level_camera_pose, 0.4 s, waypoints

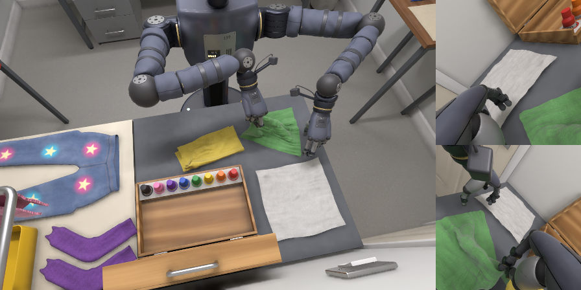R 130 759 455, 0 100 0, 42 0 -91, 0, tips 10 48 121, 23 47 125, 6 64 123, -10 43 56, -22 42 51. L 317 808 377, -1 100 -9, 14 9 99, 67, tips 14 -6 124, 23 -88 125, 7 -88 125, -9 -40 66, -22 -39 59. Base. Camera 863, -1 91 42, 100 1 0
R533690364500600500542500409000t500500500i500500500m500500500r500500500l500500500 L579702344499600491514509599067t500500500i500500500m500500500r500500500l500500500 B500500500

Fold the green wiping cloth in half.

R531691363500600500544500410000t507510496i498490495m500498499l501499501 L576702355500600497509503600067
